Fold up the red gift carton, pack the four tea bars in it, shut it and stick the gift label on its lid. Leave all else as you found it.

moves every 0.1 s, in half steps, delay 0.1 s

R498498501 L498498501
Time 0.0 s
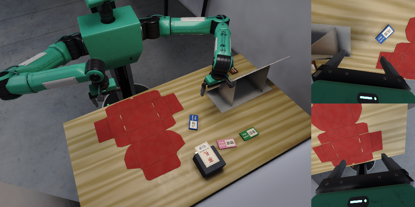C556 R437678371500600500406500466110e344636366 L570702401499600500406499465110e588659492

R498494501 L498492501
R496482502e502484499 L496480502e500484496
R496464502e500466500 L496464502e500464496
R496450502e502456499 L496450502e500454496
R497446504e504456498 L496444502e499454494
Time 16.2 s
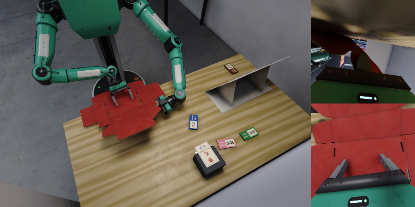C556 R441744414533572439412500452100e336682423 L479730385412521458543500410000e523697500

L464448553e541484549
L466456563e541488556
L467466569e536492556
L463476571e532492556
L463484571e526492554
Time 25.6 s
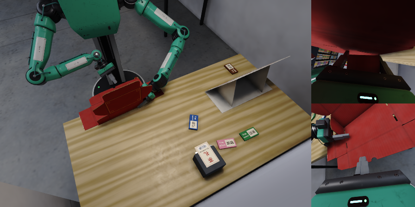C556 R422738453552569450414540467000e314697434 L457745416424553463545502411084e536692518

R503584530504502494500e492544535 L499516503
R516586506e507532523
R522570490e512520512
R529536468e518500496
R532504456e520486481
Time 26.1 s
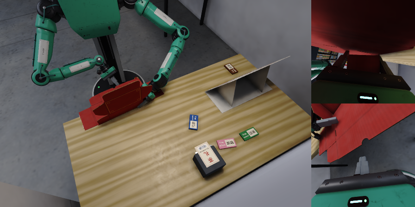C556 R423757459555568452416546471000e312708442 L457745416424553463545502411084e536692518

R526474458e517476476
R516454474e511476477
R510438484e508472476 L500516504497500493500
R506432486e507470474
R512430479e509468473 L499516503
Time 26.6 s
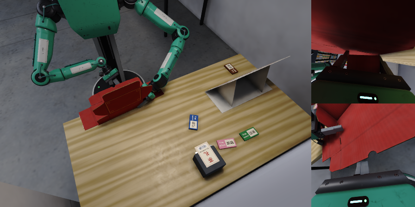C556 R428750452555569452416546471000e316703437 L457745416424553463545502411084e536692518

R514434473e512466474
R519442466e512466474
R522452458e512464474
R527464447e511468477
R529480441e511472481
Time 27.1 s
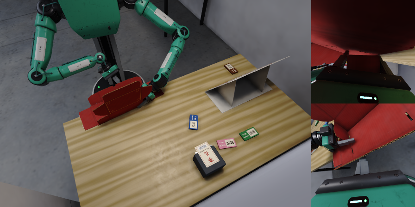C556 R433736444555569452416546471000e319694431 L457745416424553463545502411084e536692518

R530500439e512482488
R527514442e512490492
R517516461
R498506487
R462490518502500499500
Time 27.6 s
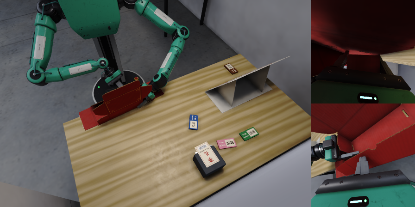C556 R440735431555569452416547471000e322690428 L457745416424553463545502411084e536692518

R425484539508502498500
R409492537530508494500e406488517
R411504528553516490500e395480522
R417510516569520486500e385472529
R418514515577520485500e383462534
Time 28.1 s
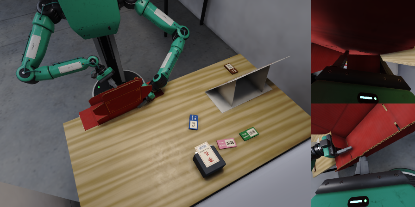C556 R424733437556575463417554485000e305688431 L457745416424553463545502411084e536692518

R418512515579520484500e390456538
R420508514581520483540e398454541
R422508513581520483540
R424506508581522483540e417484558
R426504507579522484540e429504565
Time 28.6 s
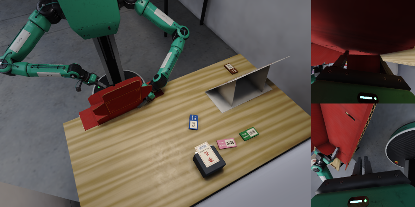C556 R404735439564577507428557540019e278678440 L457745416424553463545502411084e536692518

R426502507578520482535
R427500506578520482500
R430500503578520482500
R439504494574518482500
R451506486562516485500
